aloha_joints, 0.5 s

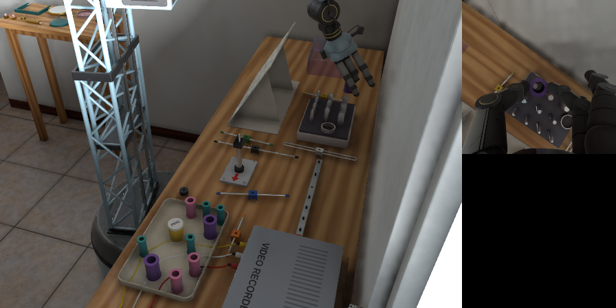R joints -3 58 -1 111 -22 -18 94, 763 60 185, 46 13 -88, 35 -94 4, 31, tips 0 -29 175, 30 95 176, 0 25 177, -30 95 176. Torso joints 805. Camera 499 -1423 937, -9 79 -61, 99 11 0
[-0.053, 1.013, -0.013, 1.938, -0.384, -0.317, 1.648, 0.21, 0.000, -0.029, 0.175, 0.030, 0.095, 0.176, 0.000, 0.025, 0.177, -0.030, 0.095, 0.176, 0.805]

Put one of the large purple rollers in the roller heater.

[-0.055, 1.019, -0.014, 1.933, -0.380, -0.316, 1.648, 0.11, 0.000, -0.022, 0.173, 0.030, 0.095, 0.176, 0.000, 0.015, 0.174, -0.030, 0.095, 0.176, 0.805]
